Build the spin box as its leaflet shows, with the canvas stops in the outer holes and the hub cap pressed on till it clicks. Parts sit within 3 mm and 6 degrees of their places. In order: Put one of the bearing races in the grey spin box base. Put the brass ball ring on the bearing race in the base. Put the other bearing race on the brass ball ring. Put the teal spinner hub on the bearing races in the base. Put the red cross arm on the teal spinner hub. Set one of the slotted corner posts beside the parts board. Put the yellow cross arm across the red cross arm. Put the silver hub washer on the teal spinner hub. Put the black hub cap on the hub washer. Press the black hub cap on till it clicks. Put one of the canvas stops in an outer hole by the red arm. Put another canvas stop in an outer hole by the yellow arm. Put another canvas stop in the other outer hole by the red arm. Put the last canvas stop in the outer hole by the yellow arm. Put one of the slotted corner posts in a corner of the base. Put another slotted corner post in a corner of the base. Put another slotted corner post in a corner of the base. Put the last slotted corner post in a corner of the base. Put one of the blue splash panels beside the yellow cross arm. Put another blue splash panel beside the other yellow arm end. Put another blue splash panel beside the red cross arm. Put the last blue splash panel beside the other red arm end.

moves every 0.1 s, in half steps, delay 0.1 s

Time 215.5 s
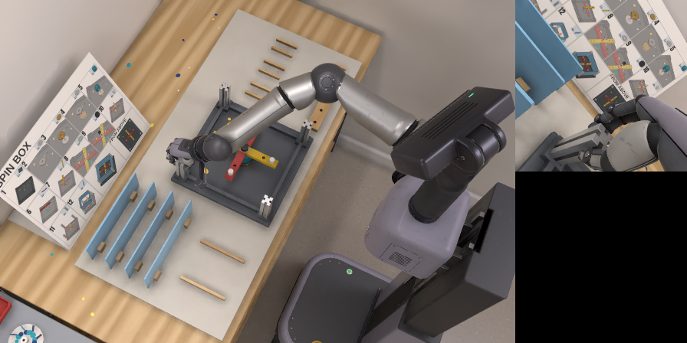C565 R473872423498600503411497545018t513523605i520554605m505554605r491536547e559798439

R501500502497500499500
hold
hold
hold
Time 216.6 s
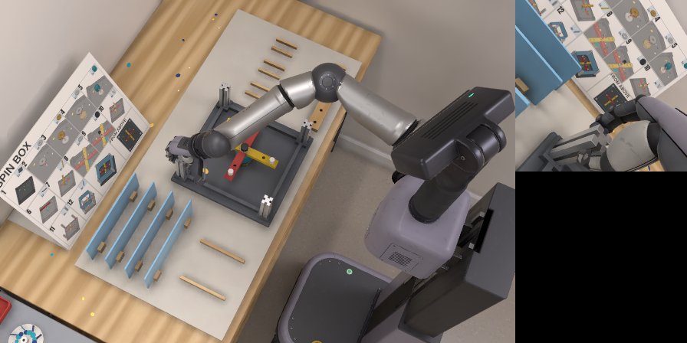C565 R473871424499600501411498545023t513520605i519556606m506556606r491536547e559798440

R501440497t500495500
R501440497i501504500r500499505
R501450497r500499504
R502468496r500499504
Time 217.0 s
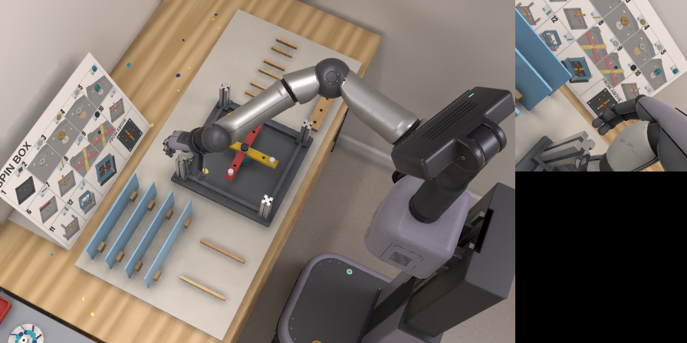C565 R473863424499600501411498545036t513515605i519564606m506564606r491535551e561795441

hold
hold
hold
hold
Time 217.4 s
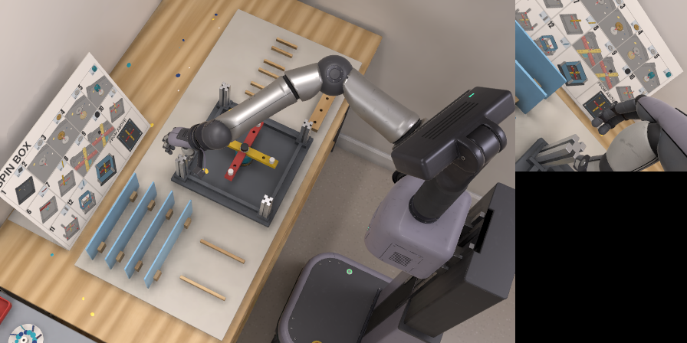C565 R473860424499600501411498545037t513514605i520564606m506564606r491534555e561793441

B500503500
B500512500
B500525500
R498498492 B500539500
B499550500
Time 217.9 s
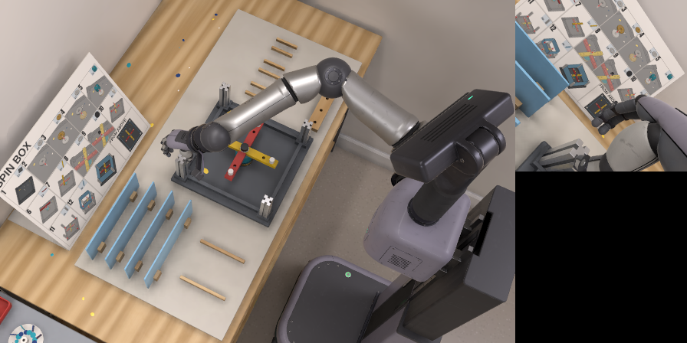C565 R471860420499600501411498545037t513514605i520564606m506564606r491534555e559793437

B499558499
B499562499
B499564500
B499563500
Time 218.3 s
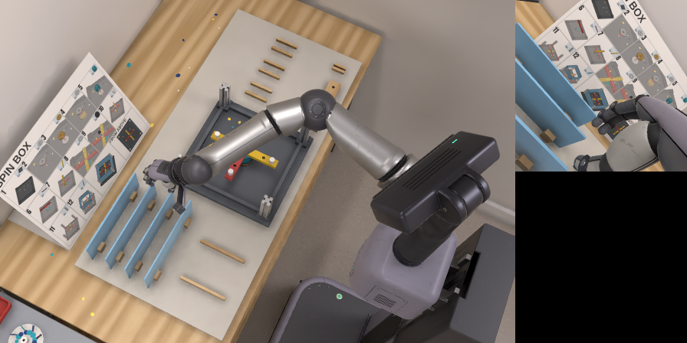C565 R461859398499600501411498545037t513514605i520564606m506564606r491534555e549793416

B500558500
B500551500
B499541500
B499528499
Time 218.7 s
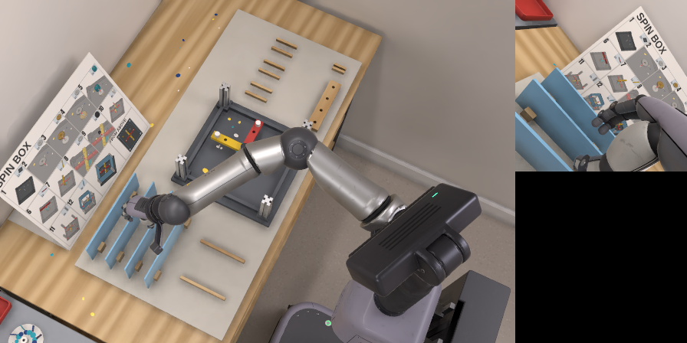C565 R450860376499600502411498545037t513514605i520564606m506564606r491534555e539793394

B500514500
hold
hold
hold
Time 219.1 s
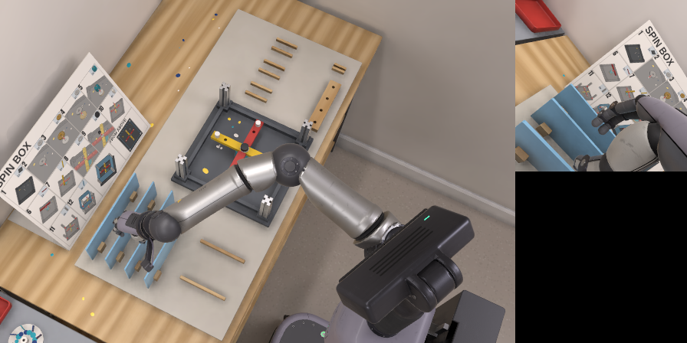C565 R447859369499600502411498545037t513514605i520564606m506564606r491534555e536793386

hold
hold
hold
hold
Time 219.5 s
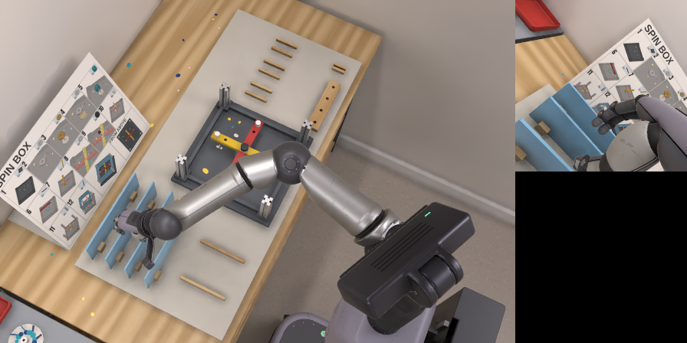C565 R447860369499600501411498545037t513514605i520564606m506564606r491534555e536793387

R503500501t500502500i500498500m500498500
R511502510t500506500i500494500m500494500
R523508523499500498500t500506500
R538520540t500503499i500497499m500498499
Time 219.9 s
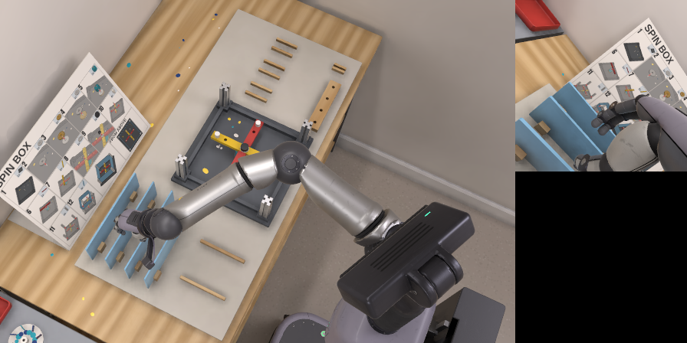C565 R448860370499600501411498545033t513516605i520562606m506562606r491534555e536793387

R544534551t501511497i500494498m499495498r500500499
R537544543499500498500t500502500i500499500m500498500r500500501
R524544525
R512532509r500500501
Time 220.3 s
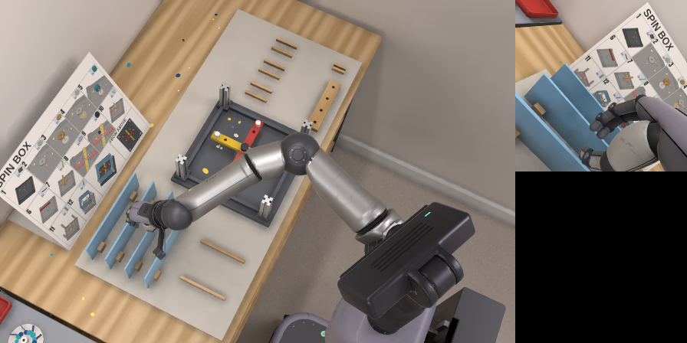C565 R454864377499600501411499545018t513525603i520555605m505556604r491534555e541793392

hold
hold
R502500499
hold
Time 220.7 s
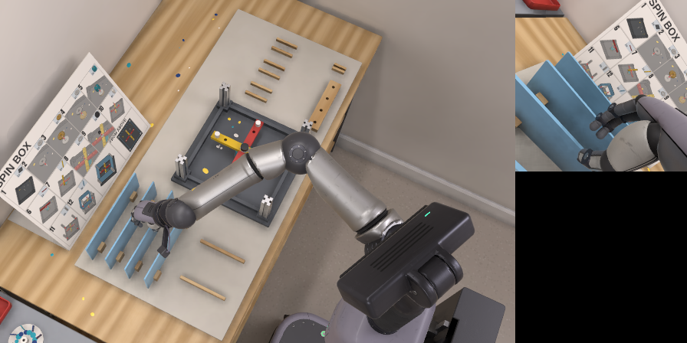C565 R455869378500600500411500545023t513522605i520557605m506557605r491534556e541795393

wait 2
R502510499
R502524499498498501500e500518504
R502536499e498526504
R502540499e494530501
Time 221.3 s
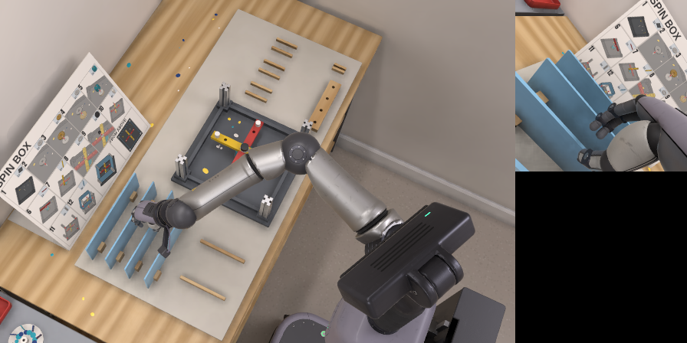C565 R455870379500600500410500545023t513522605i520557605m506557605r491534556e541796393

R501542497
R501540497
R501532497
R501520497
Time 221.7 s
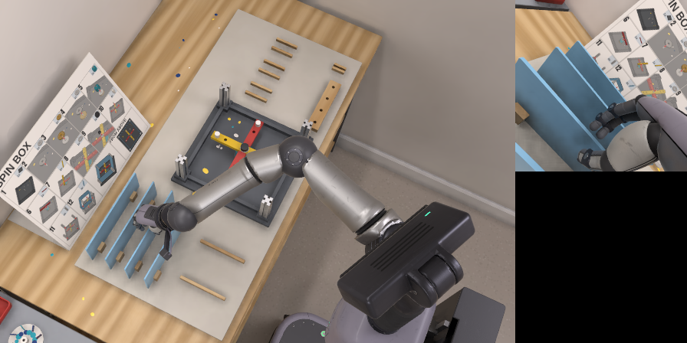C565 R455877379500600499410500544023t513522605i520557605m506557605r491534556e540800393

hold
hold
hold
hold
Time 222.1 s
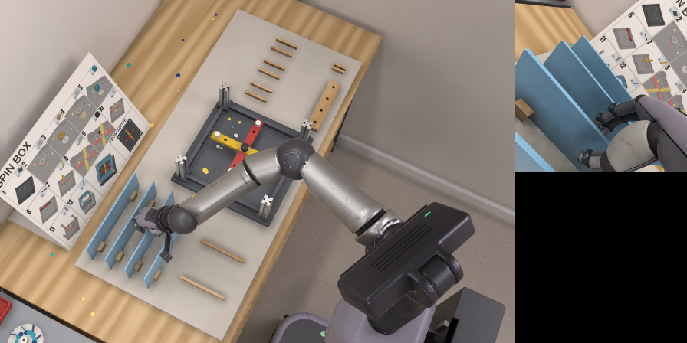C565 R455880379500600499410500544023t513522605i520557605m506557605r491534556e539801393

Rt501515498i498495500m497494501
Ri498489497
Rt501513498i498489496m498494500
Rt501506499i499489496m500493499
Rt501505499i499489495
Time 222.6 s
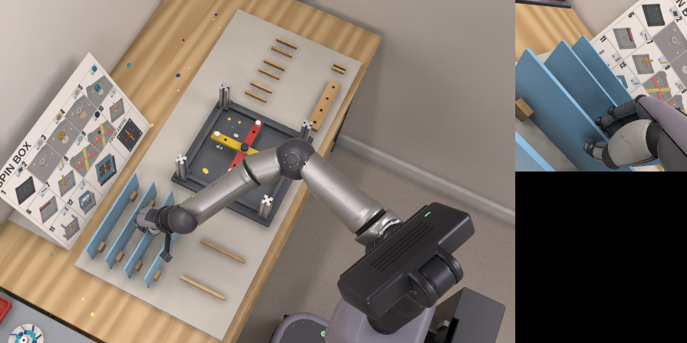C565 R455880379500600499410500544003t514534603i518549603m503551606r491534556e539801393

Rt501508498
Rt501512497i500490495m500497499
Rt501516495i500490495m500496499
Rt501517494m501495498
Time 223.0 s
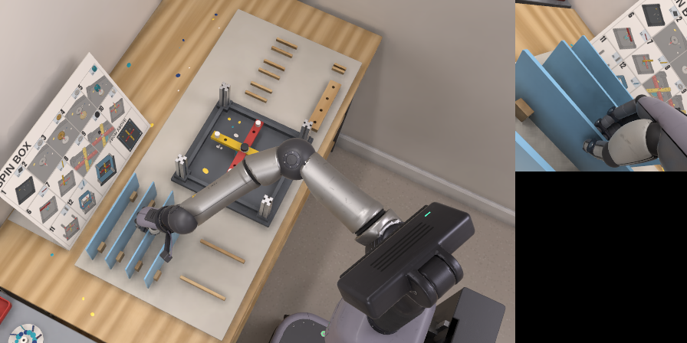C565 R455880379500600499410500544000t514534604i518546602m503547606r491534556e539801393

Rm501494497
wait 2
R501484497
R501466497
R501450497
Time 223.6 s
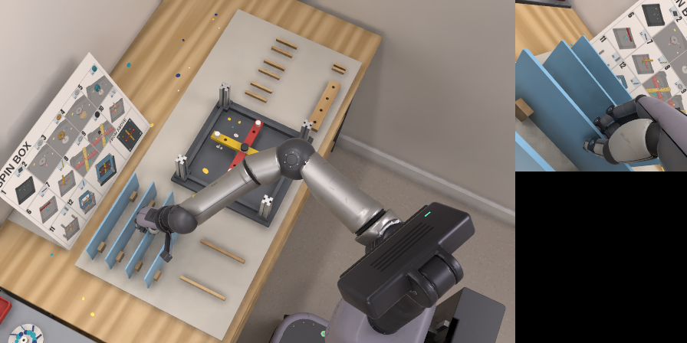C565 R455880378500600499410500544000t514535605i519546602m504547606r491534556e540801393

R502442499
R504434500
R508426502e521464511
R527416510m499498499e537458522
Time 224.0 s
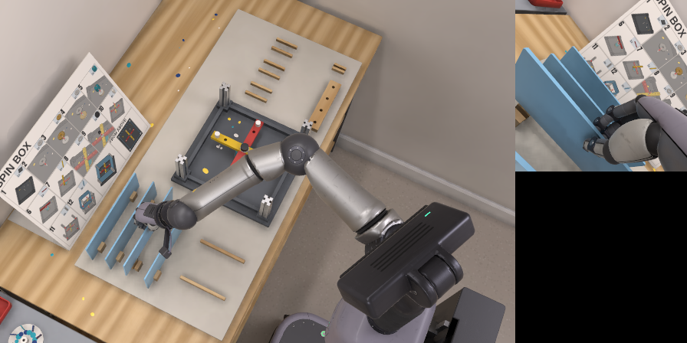C565 R455871379500600499410500544000t514535605i519546602m504547606r491534556e541796394

R547406521502500499500e558452535
R573408533m499496498
R594418544m500494497
R610432551502502499500m501492496
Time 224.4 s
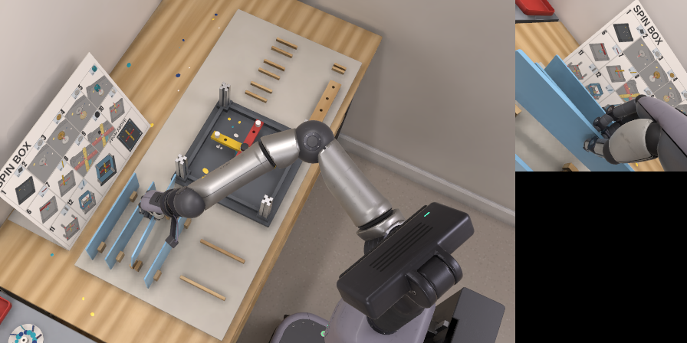C565 R461857382500600500410500544000t514535605i519546602m503548606r491534556e549789399

R616444554m502490495
R622456556
R624464556501500497500e635512543
R625470558502500496500e641530537
